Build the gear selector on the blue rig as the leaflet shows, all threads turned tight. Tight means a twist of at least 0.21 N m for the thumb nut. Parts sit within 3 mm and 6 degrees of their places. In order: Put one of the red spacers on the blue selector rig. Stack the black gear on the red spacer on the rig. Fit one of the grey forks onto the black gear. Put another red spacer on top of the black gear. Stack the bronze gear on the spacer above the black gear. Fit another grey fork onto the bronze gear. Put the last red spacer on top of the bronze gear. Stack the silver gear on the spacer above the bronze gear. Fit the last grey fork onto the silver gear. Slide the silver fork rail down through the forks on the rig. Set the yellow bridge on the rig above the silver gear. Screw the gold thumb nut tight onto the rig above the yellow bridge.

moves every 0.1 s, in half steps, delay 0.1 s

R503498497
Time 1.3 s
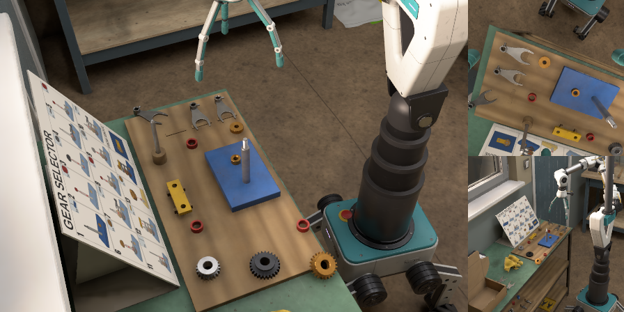C547 R497672477500600500522500403175t500404700i583548700m417548700e515579562

B499504500
B495514500
B490527500
B486540500
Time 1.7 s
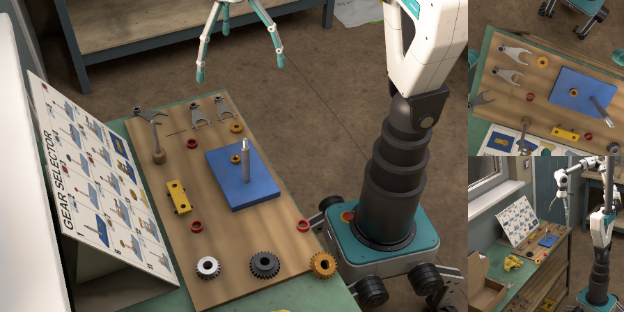C547 R499672475501600499522499403175t500404700i583548700m417548700e516579560

B483551501
B480557501
B479559501
B480557500
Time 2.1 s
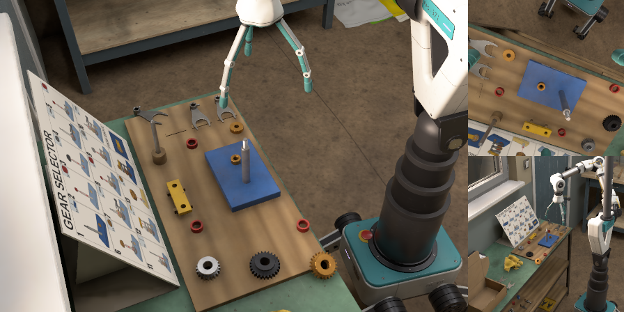C547 R512672453500600500523500403175t500404700i583548700m417548700e526578540

R499498508 B482552500
B484543501
B488533501
B492521500
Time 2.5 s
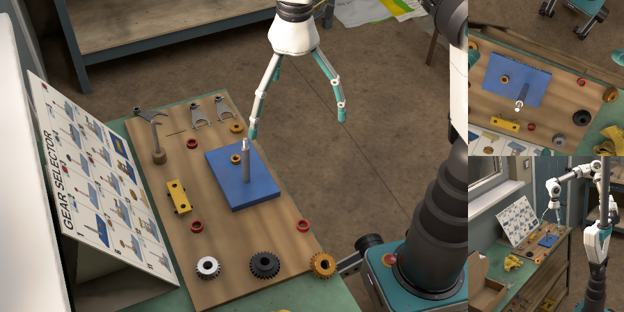C547 R523672435500600500523500403175t500404700i583548700m417548700e539579522

hold
hold
hold
hold
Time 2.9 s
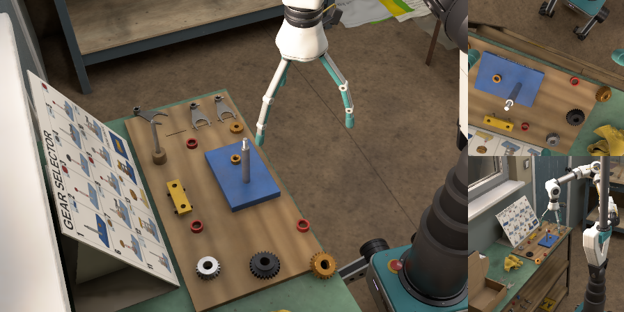C547 R526672432500600500523500403175t500404700i583548700m417548700e543580519

hold
hold
hold
hold
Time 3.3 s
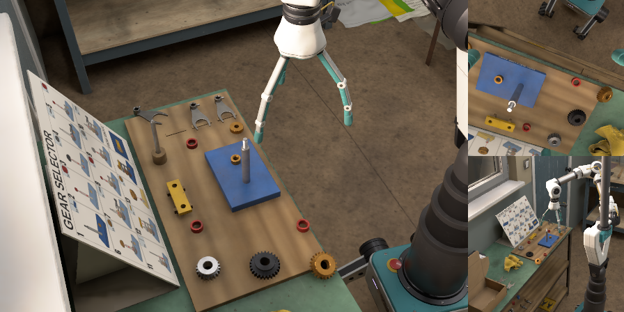C547 R526672433500600500523500403175t500404700i583548700m417548700e543579518

hold
hold
R503500497500498500500
R504510492500484500500t500506500i495497500m505497500
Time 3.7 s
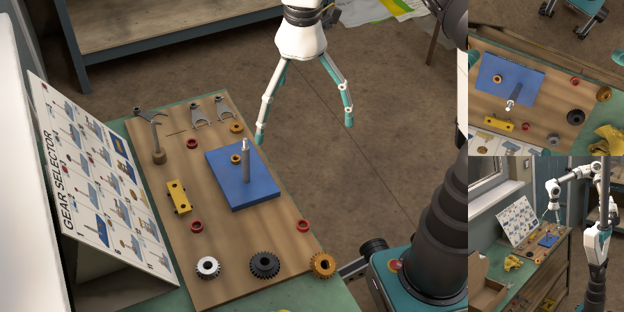C547 R526672432500600500523500403175t500404700i583548700m417548700e543579517

R503524482500466500500t500512500i490494500m510494500
R504542471500444500500t500512500i490494500m510494500
R505556462500428500500t500511500i491495500m509495500
R508564460500418500500t500511500i490495500m510495500
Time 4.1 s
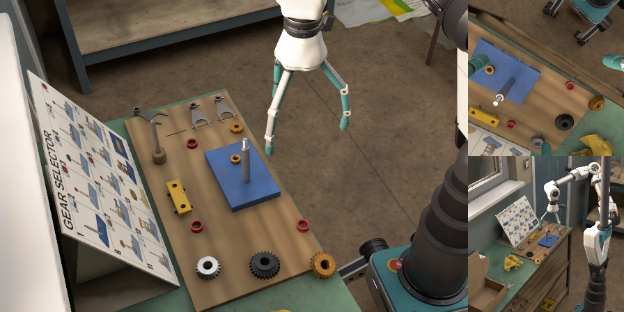C547 R526677429501600500544500410154t500417700i572542700m428542700e539582515

R508566460498414501500t500511500i490495500m510495500
R508566460498412501500t500511500i491495500m509495500
R508564460498412501500t500511500i491494500m509494500e460546461
R510564458500412500500t500511500i491494500m509494500
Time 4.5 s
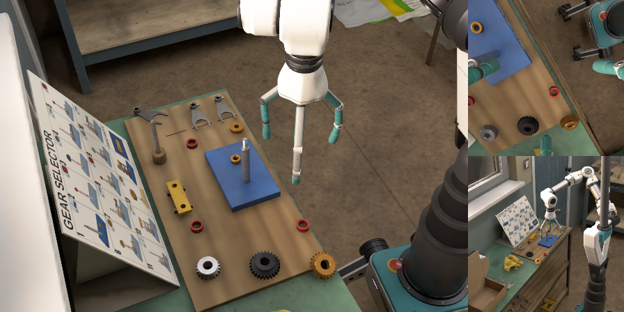C547 R527687423501600500579500439130t500429700i562536700m438536700e531590508

R510564458501414502500t500511500i490494500m510494500
R511566460500414500500t500511500i490495500m510494500
R510566458498414501500t500511500i490494500m510494500
R511566460498412501500t500512500i490494500m510494500
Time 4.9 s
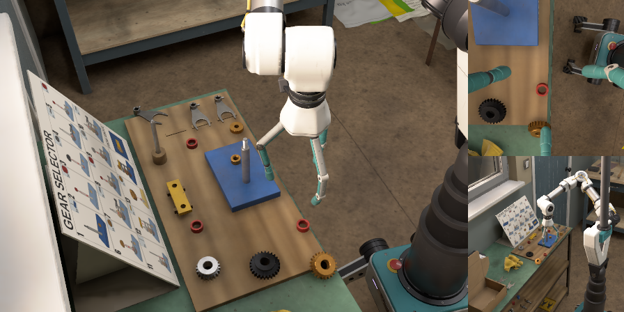C547 R528700415501600501600499494097t500446700i548528700m452527700e524598500

R512564461498414501500t500512500i490494500m510494500
R512554464498424501500t500512500i490494500m510494500
R510544471500440500500t500512500i489494500m511494500
R506526482500462500500t500512500i489494500m511494500e492522481
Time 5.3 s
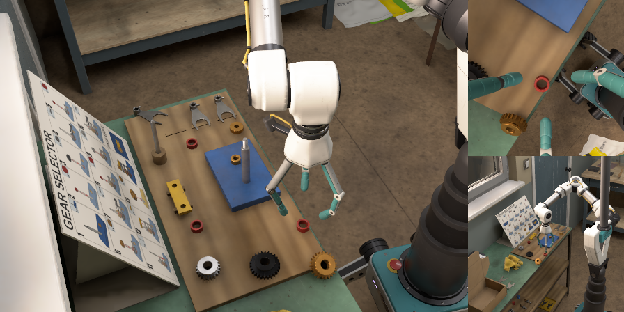C547 R529712409500600500591500542067t500462700i535520700m465520700e519608492

Rt500511500i489494500m511494500
R503500497t500506500i495497500m505497500
Rt500503500i495497500m505497500
Rt500506498i494496498m507496498
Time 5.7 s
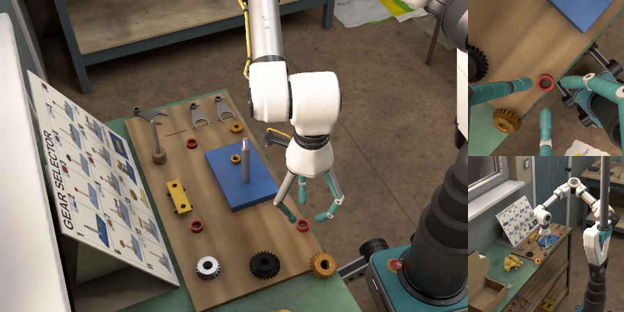C547 R530714407500600500585500553042t500474700i525514700m476514700e518611489

Rt500501500i498499500m502499500
Rt500499500
R503498497
R505496496
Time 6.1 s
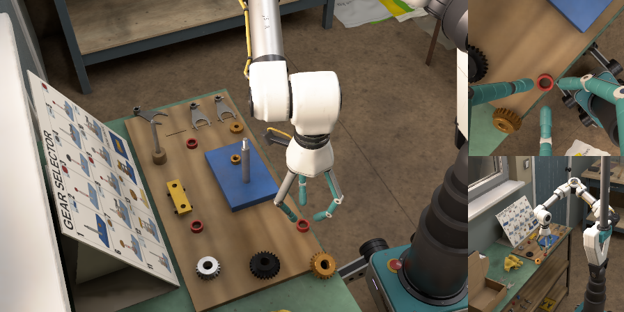C547 R530714407500600500585500553037t500475699i522513700m478512700e518610489

hold
hold
hold
R502512499
R502528499
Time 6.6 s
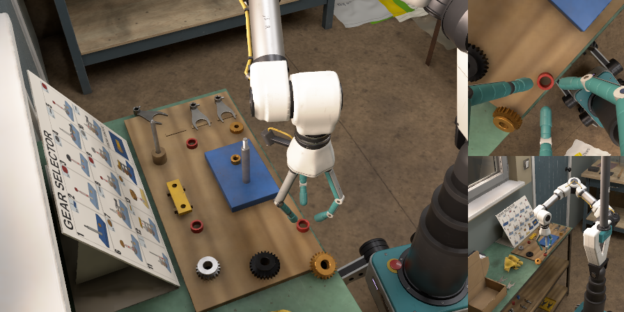C547 R530714407500600500585500553038t500475699i522513700m478513700e518610489

R502542499
R500544497
R502538499
R502530499
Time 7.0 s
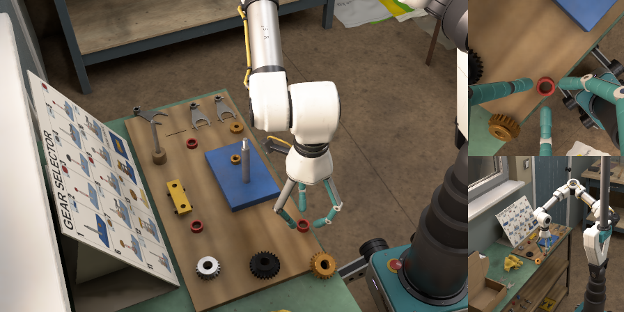C547 R530720407500600500585499553038t500475699i522513700m478513700e517614488

R502516499
hold
hold
Rt500503500i497498500m503498500
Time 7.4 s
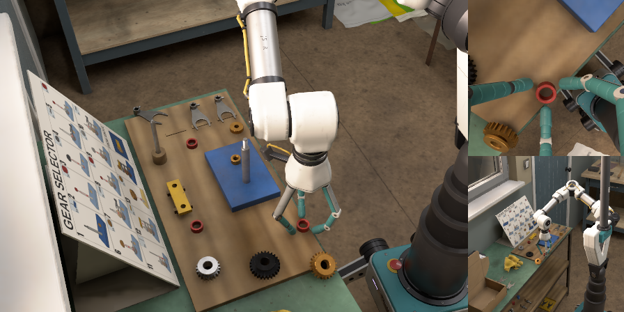C547 R530724407500600500585500553038t500475699i522513700m478513700e516616487

Rt500505500i495497500m505497500
hold
Rt500505500i495497500m505497500
Rt500505500i496498500m504498500
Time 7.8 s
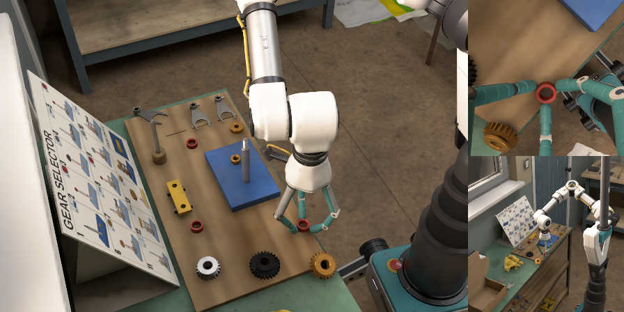C547 R530724407500600500585500553028t500479699i518510700m482510700e516616487

Rt500503500i496498499m504498499
Rt500506498i491495497m509495497
Rt500510496i486491494m514492494
Ri487492495m513492495
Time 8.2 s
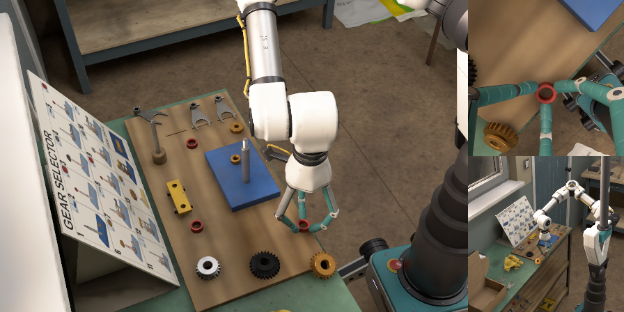C547 R530724407500600500585500553021t500483699i515509700m486508699e516616487

Ri486492495
hold
hold
R503482500
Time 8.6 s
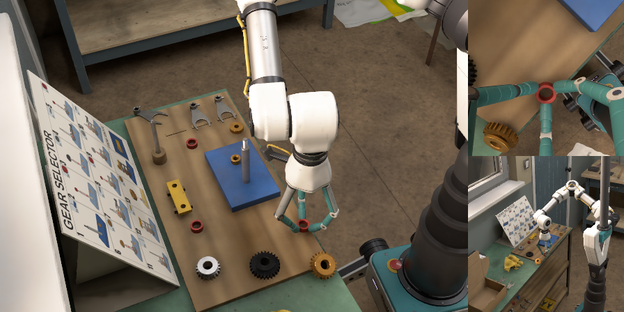C547 R530724407500600500585500553020t500483698i515508699m486508699e516616487

R501464502
R492438509
R481420521
R464396535e518454566
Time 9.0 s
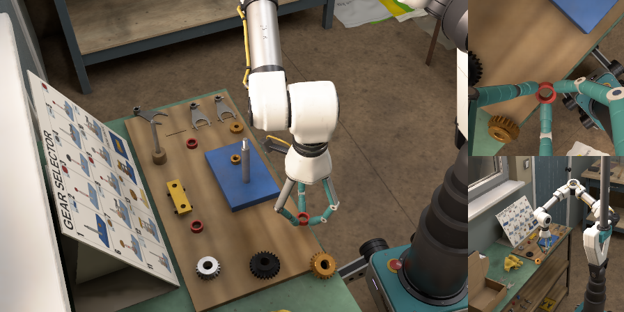C547 R530719407500600500585500553020t500483698i515508699m486508699e517613489

R454382548
R443376557
R437382565
R426396571
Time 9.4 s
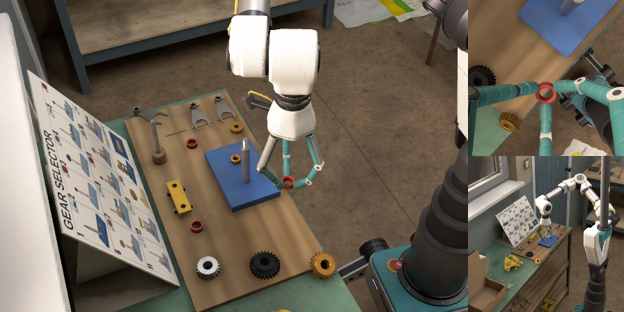C547 R520697417500600500585500553020t500483698i515508699m486508699e521605501

R423412574
R433438563
R448458548
R470478527
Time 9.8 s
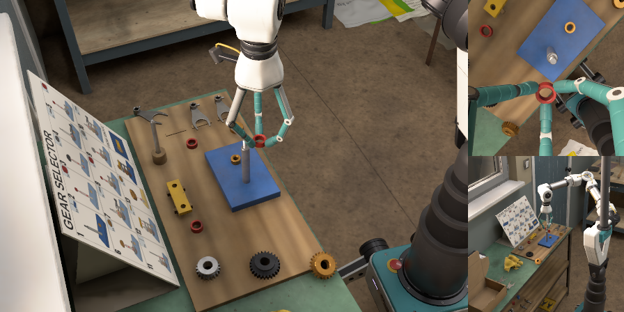C547 R508683429501600500585500553020t500483698i515508699m486508699e524603515

hold
hold
hold
R494506505503500503500
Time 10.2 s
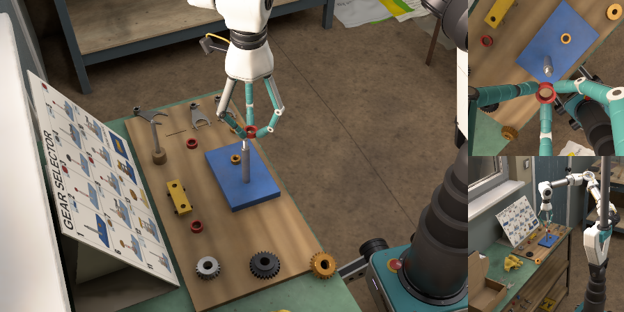C547 R505681432501600500585500553020t500483698i515508699m486508699e525603518

R486516514504500502500e501504507
R484530516504500502500
R490540510
R497548503
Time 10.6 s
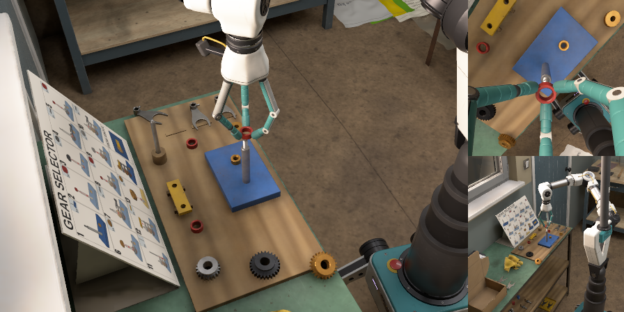C547 R502685434500600502585499553020t500483698i515508699m486508699e525603518

R500554500
R503560500
R503564500
R503580500
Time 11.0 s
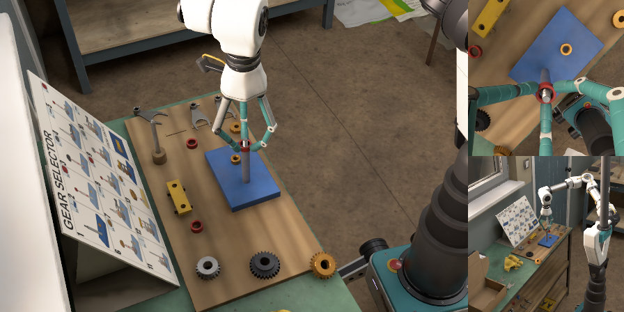C547 R502694434500600502585499553020t500483698i515508699m486508699e523607518

R502592499e483538496
R502596499
R502586499
R502566499
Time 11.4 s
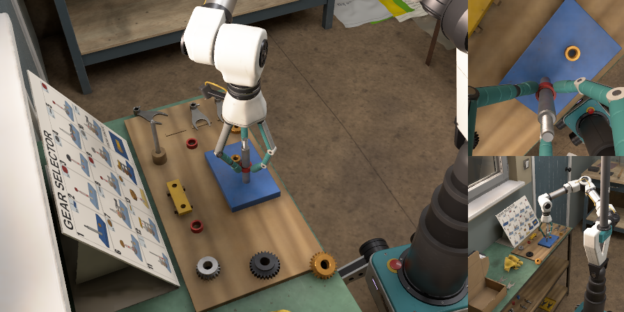C547 R502709434500600502585499553020t500483698i514508699m486508699e520614517

R502546499
R502524499
hold
hold
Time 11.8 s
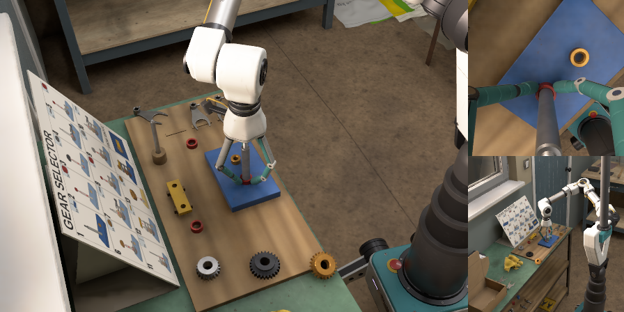C547 R502719434500600502585499553020t500483698i514508699m486508699e518618515

hold
Rt500504499i493496498m507496498
Rt500501500i500500501m500500501
Rt500499500i501501500m499501500
Rt500499500i501501500m498501500
Rt500498499i501501499
Rt500499500
Rt500499500m499501500
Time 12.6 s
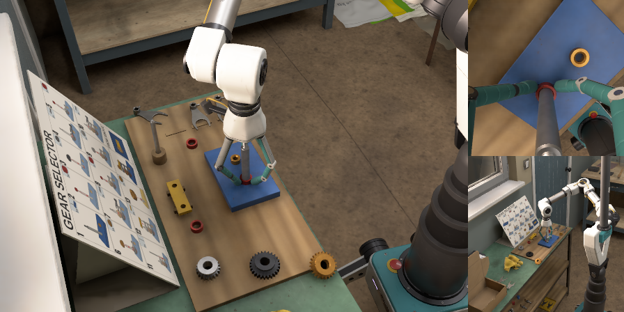C547 R502719434500600502585499553025t500481698i516510699m484509699e518618516

Rt500501500m498501500
R503486497t500496500i505503500m493504500
R503466497m492504500
R503432497t500495501m495503501
R503398497
